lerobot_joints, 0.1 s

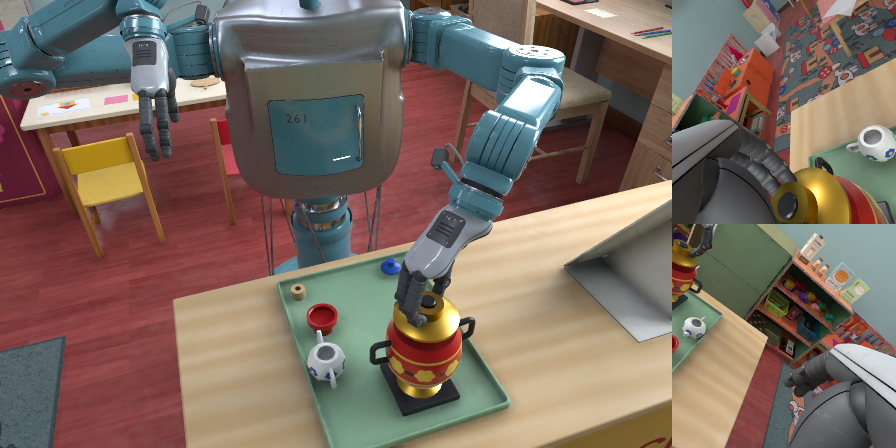R joints 114 64 -56 138 90 -105 70, 406 -242 310, 0 0 -100, 100 0 0, 96, tips 15 -12 123, 21 106 124, 4 106 125. L joints 107 23 -87 58 101 -60 -18, 692 110 182, 1 0 -100, -65 76 -1, 34, tips 16 -21 124, 22 -70 125, 4 -70 126. Torso joints 195. Base. Camera 1152 -32 682, -79 5 -61, 9 100 -3
{"right_j1.pos": 114.3, "right_j2.pos": 63.8, "right_j3.pos": -56.0, "right_j4.pos": 137.7, "right_j5.pos": 89.8, "right_j6.pos": -105.1, "right_j7.pos": 70.5, "right_grip.pos": 100, "right_thumb_x.pos": 15.0, "right_thumb_y.pos": -12.0, "right_thumb_z.pos": 123.1, "right_index_x.pos": 21.2, "right_index_y.pos": 105.6, "right_index_z.pos": 124.3, "right_middle_x.pos": 4.0, "right_middle_y.pos": 106.3, "right_middle_z.pos": 125.3, "left_j1.pos": 106.8, "left_j2.pos": 23.4, "left_j3.pos": -86.8, "left_j4.pos": 58.0, "left_j5.pos": 100.6, "left_j6.pos": -59.5, "left_j7.pos": -17.6, "left_grip.pos": 36, "left_thumb_x.pos": 15.8, "left_thumb_y.pos": -20.6, "left_thumb_z.pos": 124.4, "left_index_x.pos": 21.7, "left_index_y.pos": -69.6, "left_index_z.pos": 125.0, "left_middle_x.pos": 4.0, "left_middle_y.pos": -70.3, "left_middle_z.pos": 125.7, "t1.pos": 194.8, "forward.pos": 0.0, "left.pos": 0.0, "turn_left.pos": 0.0}

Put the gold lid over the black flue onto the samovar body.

{"right_j1.pos": 114.3, "right_j2.pos": 63.8, "right_j3.pos": -56.0, "right_j4.pos": 137.7, "right_j5.pos": 89.8, "right_j6.pos": -105.1, "right_j7.pos": 70.5, "right_grip.pos": 100, "right_thumb_x.pos": 15.0, "right_thumb_y.pos": -12.0, "right_thumb_z.pos": 123.1, "right_index_x.pos": 21.2, "right_index_y.pos": 105.6, "right_index_z.pos": 124.3, "right_middle_x.pos": 4.0, "right_middle_y.pos": 106.3, "right_middle_z.pos": 125.3, "left_j1.pos": 106.3, "left_j2.pos": 23.5, "left_j3.pos": -86.9, "left_j4.pos": 58.3, "left_j5.pos": 100.3, "left_j6.pos": -59.0, "left_j7.pos": -17.5, "left_grip.pos": 21, "left_thumb_x.pos": 17.3, "left_thumb_y.pos": -39.5, "left_thumb_z.pos": 120.3, "left_index_x.pos": 20.9, "left_index_y.pos": -59.6, "left_index_z.pos": 122.4, "left_middle_x.pos": 3.9, "left_middle_y.pos": -63.3, "left_middle_z.pos": 123.4, "t1.pos": 194.8, "forward.pos": 0.0, "left.pos": 0.1, "turn_left.pos": 0.0}
